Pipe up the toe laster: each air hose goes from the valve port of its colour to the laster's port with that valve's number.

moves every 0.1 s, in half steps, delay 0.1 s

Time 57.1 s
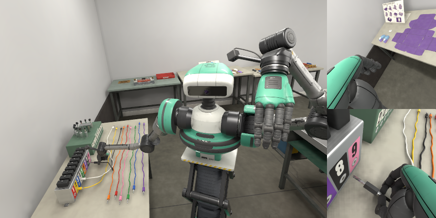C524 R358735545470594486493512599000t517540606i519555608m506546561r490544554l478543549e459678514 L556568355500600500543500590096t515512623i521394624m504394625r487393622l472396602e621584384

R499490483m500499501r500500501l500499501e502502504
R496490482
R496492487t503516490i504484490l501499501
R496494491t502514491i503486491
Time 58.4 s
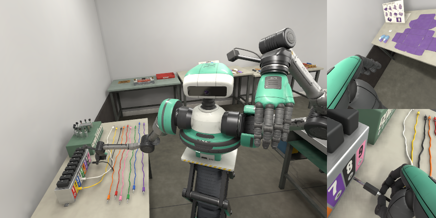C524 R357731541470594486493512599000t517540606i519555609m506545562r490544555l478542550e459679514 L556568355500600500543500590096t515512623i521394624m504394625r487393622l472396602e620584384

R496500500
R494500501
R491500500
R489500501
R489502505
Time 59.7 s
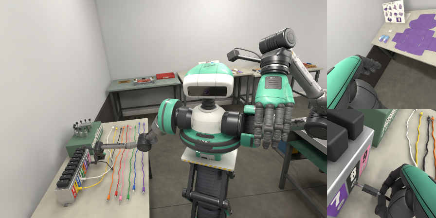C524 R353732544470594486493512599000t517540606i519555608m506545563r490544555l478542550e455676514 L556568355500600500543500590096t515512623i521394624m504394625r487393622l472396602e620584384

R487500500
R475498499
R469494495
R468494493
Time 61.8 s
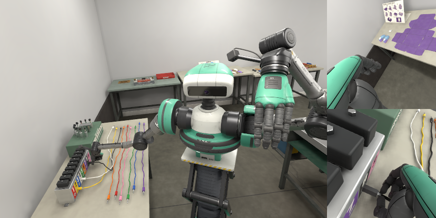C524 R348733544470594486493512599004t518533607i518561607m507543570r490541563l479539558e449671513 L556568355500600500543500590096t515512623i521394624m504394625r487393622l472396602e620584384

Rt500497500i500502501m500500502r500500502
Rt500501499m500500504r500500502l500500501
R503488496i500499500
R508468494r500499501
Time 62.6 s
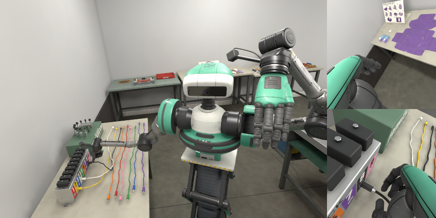C524 R353721538471594482476511596007t518531606i518563608m507543574r490540566l478539560e459678516 L556568355500600500543500590096t515512623i521394624m504394625r487393622l472396602e620584384

R542468440502448504500e571524528
R548476428500446504500e571520528
R553482417500444504500e571518524
R558490408502444504500e571514519
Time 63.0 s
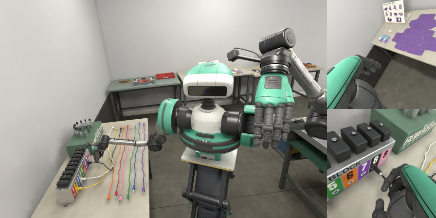C524 R364716522477594473440508580007t518531606i518563608m507543574r490540566l478539560e475683522 L556568355500600500543500590096t515512623i521394624m504394625r487393622l472396602e620584384

R563496401502446504500e568510516
R565504396500446504500e565506515
R567512395500446504500e558496523
R567520395500446504500e547480542
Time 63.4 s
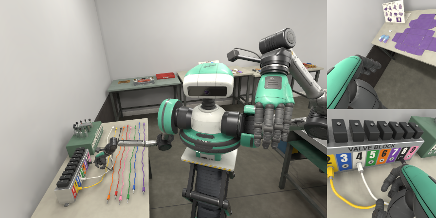C524 R379716500486594468414504550007t518531606i518563608m507543574r490540566l478539560e488684526 L556568355500600500543500590096t515512623i521394624m504394625r487393622l472396602e620584384

R566528397500446504500e531470552
R563536404501446502500e518474542
R552542415501446502500e508478530
R541548432500448504500e497480526
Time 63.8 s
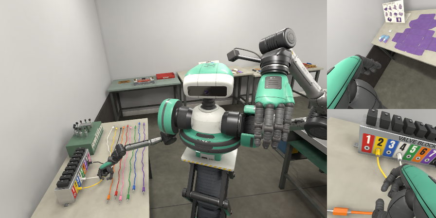C524 R393723480497594466401502513007t518531606i518563608m507543574r490540566l478539560e493679534 L556568355500600500543500590096t515512623i521394624m504394625r487393622l472396602e620584384

R529548453499460503500
R517544474500478500500
R506532490
hold
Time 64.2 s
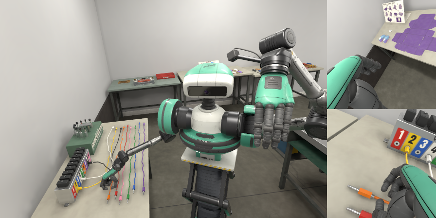C524 R397732473503594466400500493007t518531606i518563608m507543574r490540566l478539560e492677536 L556568355500600500543500590096t515512623i521394624m504394625r487393622l472396602e620584384

hold
R500500500
hold
R498500492
R495500480
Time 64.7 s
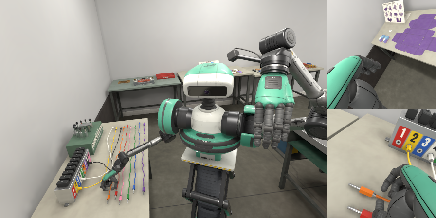C524 R397732472503594466400500493007t518531606i518563608m507543574r490540566l478539560e492678535 L556568355500600500543500590096t515512623i521394624m504394625r487393622l472396602e620584384

R492506470
R493516468
R494522474
R498522487
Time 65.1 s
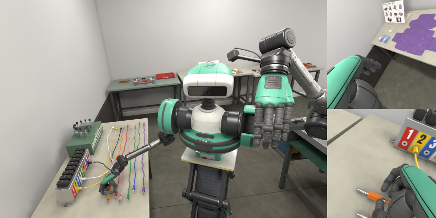C524 R396735466503594466400501494007t518531606i518563608m507543574r490540566l478539560e489681531 L556568355500600500543500590096t515512623i521394624m504394625r487393622l472396602e620584384

R494516496
R485508501
R475500499
R472498498
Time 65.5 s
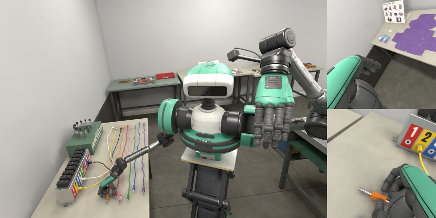C524 R393738466503594466400500493007t518531606i518563608m507543574r490540566l478539560e487681529 L556568355500600500543500590096t515512623i521394624m504394625r487393622l472396602e620584384

R481502507500502500500
R494504520498508501500
R503508525500510500500
R505514520501508502500
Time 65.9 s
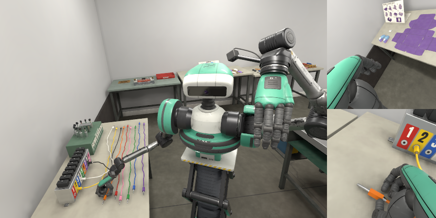C524 R390739469501594465400500498007t518531606i518563608m507543574r490540566l478539560e487681529 L555568355500600500543500590096t515512623i521394624m504394625r487393622l472396602e620584384

R503514510
R501508502500502500500
Rt499500500
hold
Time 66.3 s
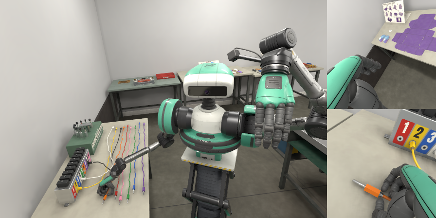C524 R391740470500594466400500500007t518531606i518563608m507543574r490540566l478539560e488682528 L556568355500600500543500590096t515512623i521394624m504394625r487393622l472396602e620584384

hold
Rt499505500i500495500
hold
hold
Ri501495500
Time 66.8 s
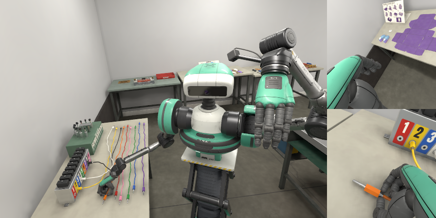C524 R391740470500594466400500500001t518535606i518558607m507543574r490540566l478539560e488682528 L556568355500600500543500590096t515512623i521394624m504394625r487393622l472396602e620584384

Rt500501501
Rt500500501i501496501
Rt501508496i502491495m500500498r500500499l501501499
Rt503520487i504481486m500500497r500500497l501500497
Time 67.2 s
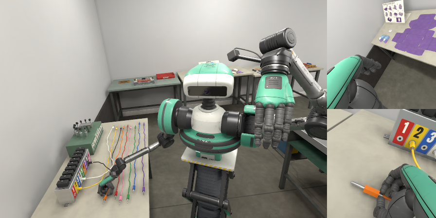C524 R390740470500594466400500500000t518536606i520555608m507543574r490540566l479539560e488682528 L556568355500600500543500590096t515512623i521394624m504394625r487393622l472396602e620584384

Rt504528479i505475478m500500497
Rm500500497r500500497l501500497
R501498502t504526481i506476480m500500497r500500497l501500497
R501490502m500500497r500500497
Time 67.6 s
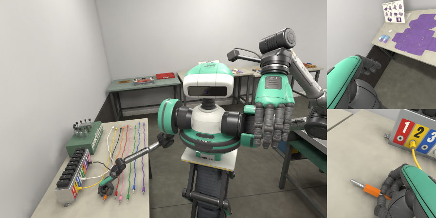C524 R391740470500594466400500500000t518538605i519555607m507543570r490540562l479539556e488682528 L556568355500600500543500590096t515512623i521394624m504394625r487393622l472396602e620584384

R500474500t504524483i506476482m500500497r500500497l500500498
R500460500t503521486i505479485m500500497r500500497l500500498
R500454500t503518489i504482488m500500497l500500498
R500454500t502514492i503485491m500500497r500501497l500501498
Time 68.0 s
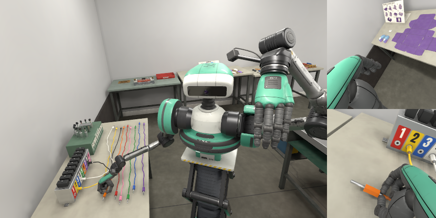C524 R391733470500594466400500500000t518538605i519554607m507544566r491540559l479539553e488681530 L556568355500600500543500590096t515512623i521394624m504394625r487393622l472396602e620584384

R500464500t502513493i503486492m500500497l500501498
hold
Rm500501498r499501499l500501499
hold
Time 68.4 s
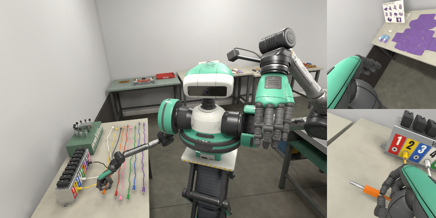C524 R391728470500594466400500500000t518537606i519554608m507544563r490541556l479541551e488680531 L556568355500600500543500590096t515512623i521394624m504394625r487393622l472396602e620584384

hold
R494480501499510498500t502514492m500501500r500502499l500501500
R486460502499520498500
R479448508499528498500
R477446513498532496500e488510479
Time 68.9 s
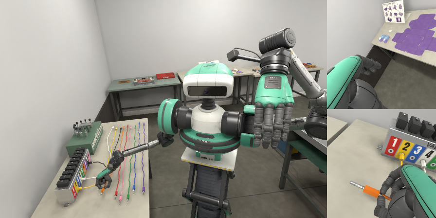C524 R388723471497594465400501510000t517537606i519554608m507545562r490543556l478542551e487682528 L556568355500600500543500590096t515512623i521394624m504394625r487393622l472396602e620584384

R475448521498536496500t502516491i503485490e484508481
R476454529499536498500t502515491
R477464535499536498500t503517490i504483489
R477472540498536496500t502514492i503486491
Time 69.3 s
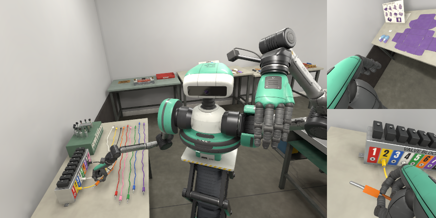C524 R383712476490593466407503536000t518537606i519554608m507545563r490543556l478542551e484684524 L556568355500600500543500590096t515512623i521394624m504394625r487393622l472396602e621584384

R477478544498536496500
R479484548500536496500
R479492552500536496500
R479498554499536498500
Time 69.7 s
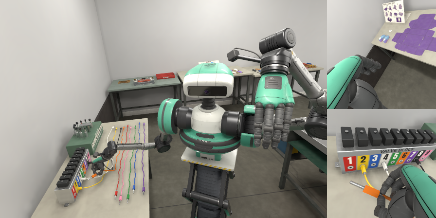C524 R378708486483593468420506560000t517537606i519554608m507545563r490543556l478542551e481685519 L556568355500600500543500590096t515512623i521394624m504394625r487393622l472396602e621584384

R480504556499536498500
R480508556500536496500
R480514556500536496500e478498491
R480518556499536498500t502516491i503485490e480498492
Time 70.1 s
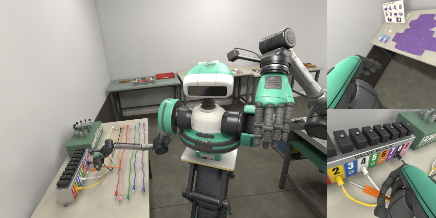C524 R373709498478593472439509579000t517537606i519554608m507545563r490543556l478542551e477686516 L556568355500600500543500590096t515512623i521394624m504394625r487393622l472396602e621584384

R479522554499536498500t502514492i503486491e481500487
R480526552498536496500e476498483
R481528549498538496500e474498483
R482532546501538497500t502516491i503485490
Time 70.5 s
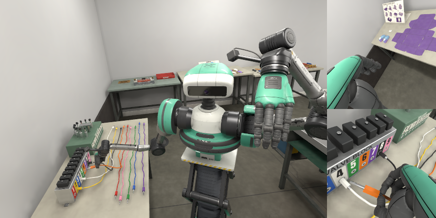C524 R368715511473594478463511592000t518537606i519554608m507545563r490543556l478542551e472685513 L556568355500600500543500590096t515512623i521394624m504394625r487393622l472396602e621584384

R482536542501536497500t502514492i503486491
R481538538499534498500t502516491i503485490
R479550535499524498500t503518488i504482487
R475558532499514498500t502516491i503485490
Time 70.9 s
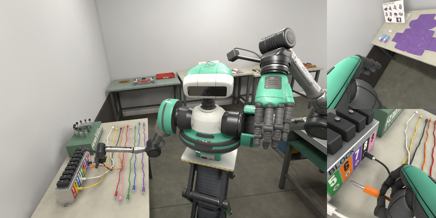C524 R364723520470594485489512599000t517537606i519554608m507545563r490543556l478542551e466684509 L556568355500600500543500590096t515512623i521394624m504394625r487393622l472396602e620584384

R478550519t503518489i504482488
R486534507t503521486i504480485
R494516501t504523484i505478483
hold
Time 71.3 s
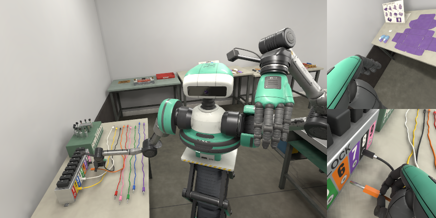C524 R360733523470594486493513599000t518538606i519554608m507545563r490543556l478542551e462683508 L555568355500600500543500590096t515512623i521394624m504394625r487393622l472396602e620584384

Rt503519488i504482487m500500499r500501499l500501499
Rt502515491i503485490
R498500501t502514492i503486491
R492502502
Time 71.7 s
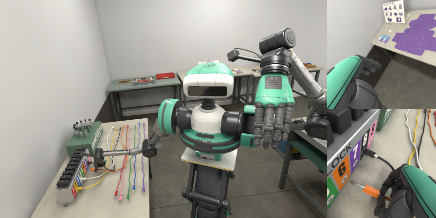C524 R360733523470594486493512599000t518537606i519554608m507545562r490544555l478543550e462683508 L556568355500600500543500590096t515512623i521394624m504394625r487393622l472396602e620584384

R483504501
R482504500
R484500499m500500501r499499501l501499501
R486494498
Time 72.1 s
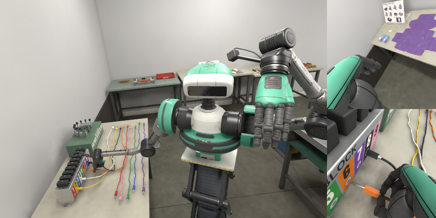C524 R357734523470594486493512599000t518537606i519554608m507545562r490544555l478543550e458681507 L556568355500600500543500590096t515512623i521394624m504394625r487393622l472396602e620584384

R488492497
R490494498
hold
R500498500
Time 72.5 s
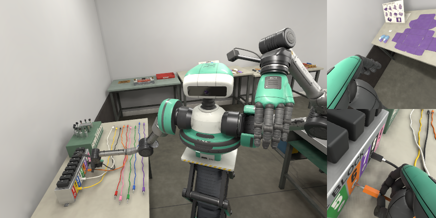C524 R354733523470594486493512599000t517537606i519554608m507545563r489543556l478542551e456680506 L556568355500600500543500590096t515512623i521394624m504394625r487393622l472396602e620584384

hold
hold
R491500500
R479500499
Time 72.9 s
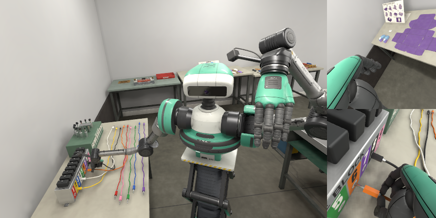C524 R354733523470594486493512599000t517537606i519554608m507545563r489543556l478542551e456679506 L556568355500600500543500590096t515512623i521394624m504394625r487393622l472396602e620584384

R471494496t502516491i503485490
R467490491501500502500t503519488i504482487
R472492491t504521486i505480485
R470490492t504524483i505478482
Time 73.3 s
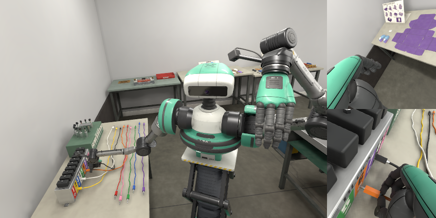C524 R351732523470594486493512599000t517537606i519554608m507545563r489543556l478542551e452676505 L556568355500600500543500590096t515512623i521394624m504394625r487393622l472396602e620584384

R472492493t505526481i506476480
Rt506528478i507474477
R488496499
R495500503
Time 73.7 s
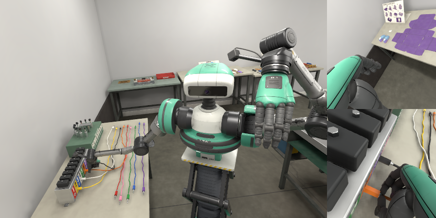C524 R349732522470595487493512599000t517538606i519555608m507545563r489543556l478542551e450675504 L556568355500600499543500590096t515512623i521394624m504394625r487393622l472396602e620584384

R502502504
R506502504
R505500502
R505500502
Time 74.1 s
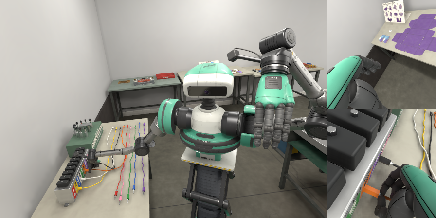C524 R349733522469594486493512599000t517538606i519554608m507545563r489543556l478542551e452677505 L555568355500600500543500591096t515512623i521394624m504394625r487393622l472396602e620584384

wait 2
Rt505527478
Rt504521485i505480484m500499503r500500502l500499501
Rt502506496i502495495m500498507r500499504l501498506
Rt500495500i499507499r501497507l501498505
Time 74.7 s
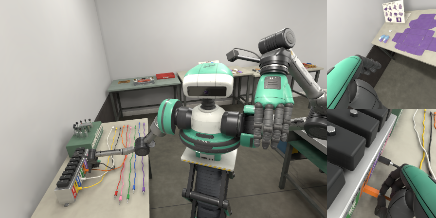C524 R349732523469594486493512599000t517538606i519554608m507545564r489543557l478541551e452676505 L555568355500600500543500590096t515512623i521394624m504394625r487393622l472396602e620584384

Rt500493500i498509499m499500506r501498507l501499507
Rt500493500i498509500m499500506r500499505
Rt500495501i499504501r500500502l500499502
Rt500499500m500500502r500500502l500500501
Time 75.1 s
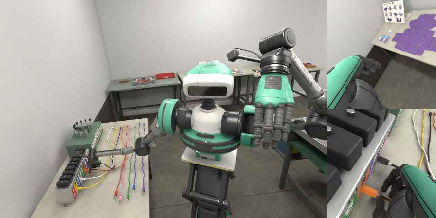C524 R350732523470594486493512599007t518531606i518563607m506543573r490540565l479539559e452677505 L556568355500600500543500590096t515512623i521394624m504394625r487393622l472396602e620584384

R501498497i500499500m500500501
R505480497t500501500
R512460497500498500500
R523450491501482502500e534516526
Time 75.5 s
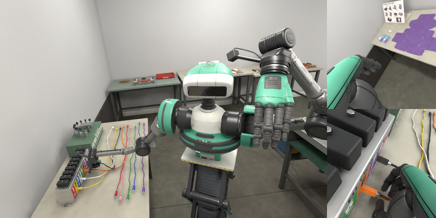C524 R351730522469594486492512599007t518531606i518563608m506543574r490540566l479539559e454678506 L555568355500600500543500590096t515512623i521394624m504394625r487393622l472396602e620584384

R532448484501466502500e554522539
R541454478502454504500
R544464472502448504500
R552472466502446504500
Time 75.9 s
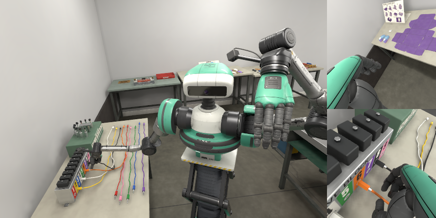C524 R358719518472594480466510594007t518531607i518563608m506543574r490540566l479539560e467683514 L556568355500600500543500590096t515512623i521394624m504394625r487393622l472396602e620584384

R558478459502446504500
R566486453500446504500e580506542
R572492450500446504500e581498543
R579500447502446504500e582494541
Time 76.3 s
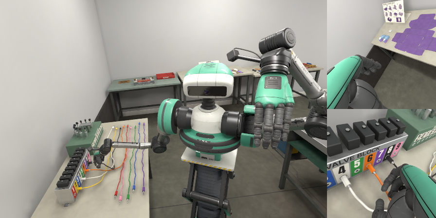C524 R372715509479594471432507573007t518531607i518563608m506543574r490540566l479539560e484684523 L555568355500600500543500590096t515512623i521394624m504394625r487393622l472396602e620584384

R580508444502444504500e577478554
R579516442500444504500e565452580
R580524444500446504500e553440583
R577534448500446504500e543448562
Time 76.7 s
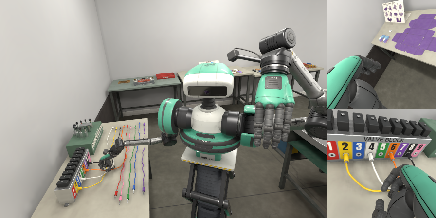C524 R390717496489594467408503539007t518531607i518563608m506543574r490540566l479539560e498676537 L556568355500600500543500590096t515512623i521394624m504394625r487393622l472396602e621584384

R570540451499446503500
R556546460501448502500
R541550469502452504500
R524546482501468502500
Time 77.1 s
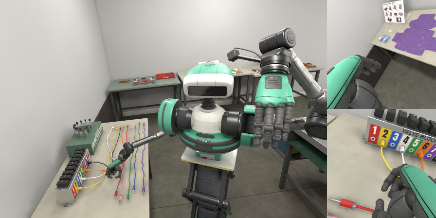C524 R404726487500594466400501501007t518531607i518563608m506543574r490540566l479539560e501668545 L556568355500600500543500590096t515512623i521394624m504394625r487393622l472396602e621584384

R512538492
R505524497498496501500
hold
R500500500500500500500
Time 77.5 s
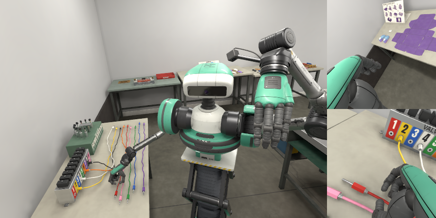C524 R407733485503594466400499490007t518531607i518563608m506543574r490540566l479539560e501667546 L555568355500600500543500590096t515512623i521394624m504394625r487393622l472396602e620584384

hold
hold
R494502483500504500500
R490510465500508500500
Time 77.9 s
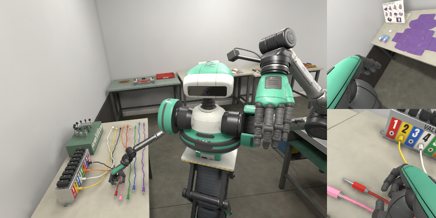C524 R407733485503594466400500491007t518531607i518563608m506543574r490540566l479539560e501669545 L556568355500600500543500590096t515512623i521394624m504394625r487393622l472396602e621584384

R492526464500510500500
R495538471500510500500e494528469
R497534484e488512488
R497522495500502500500e489500501
